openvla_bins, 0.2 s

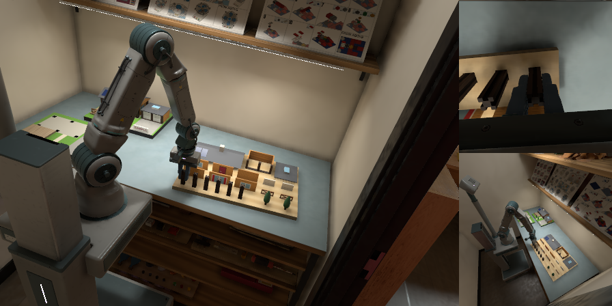R -186 95 1262, -15 82 55, -97 -24 9, 16. Base. Camera 854, 15 -82 -55

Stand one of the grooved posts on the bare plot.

129 121 124 128 128 128 0 128 128 128
